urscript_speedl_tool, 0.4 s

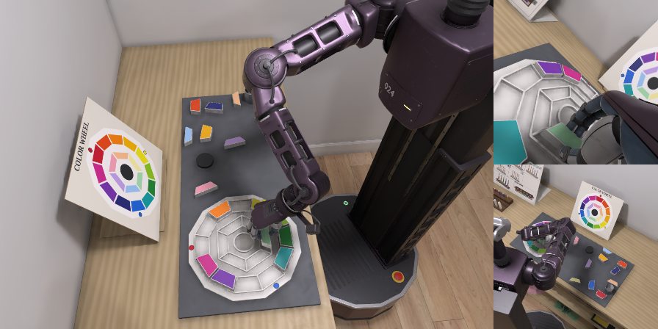R 32 835 398, 0 100 1, -99 0 -11, 17, tips 12 24 104, 20 54 105, 5 54 105, -9 36 47, -18 35 43. Base. Camera 893, -1 81 59, 100 2 0

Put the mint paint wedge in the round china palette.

speedl(in_tool([-0.001, -0.002, 0.001, 0.00, 0.00, 0.02]), a=5)
rq_move(247)
set_thumb([0.000, 0.000, 0.000])
set_index([0.000, 0.000, 0.000])
set_middle([0.000, 0.000, 0.000])
set_ring([0.000, 0.000, 0.000])
set_little([0.000, 0.000, 0.000])
set_base([0.000, 0.000, 0.000])
